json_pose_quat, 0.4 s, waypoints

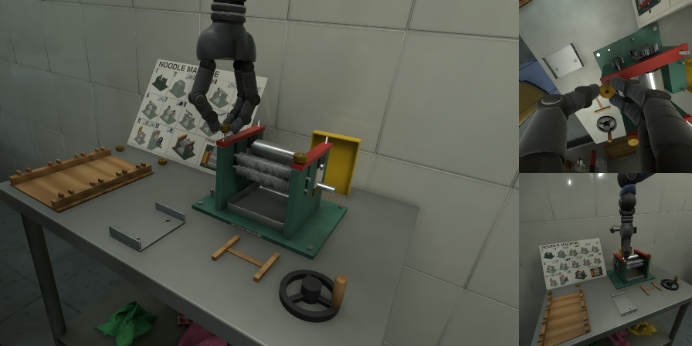R 673 -410 1016, -1 0 -100, 56 -83 0, 14, tips 0 -19 176, 15 17 178, -15 17 178. Camera 60 -482 1193, 91 -1 -42, 3 -100 8
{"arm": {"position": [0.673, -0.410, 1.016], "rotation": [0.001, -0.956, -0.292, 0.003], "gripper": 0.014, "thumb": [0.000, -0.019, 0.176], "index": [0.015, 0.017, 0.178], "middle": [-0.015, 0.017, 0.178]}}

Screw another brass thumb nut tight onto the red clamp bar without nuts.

{"arm": {"position": [0.677, -0.408, 1.012], "rotation": [0.002, -0.945, -0.326, 0.003], "gripper": 0.000, "thumb": [0.000, -0.013, 0.174], "index": [0.015, 0.013, 0.177], "middle": [-0.015, 0.012, 0.176]}}
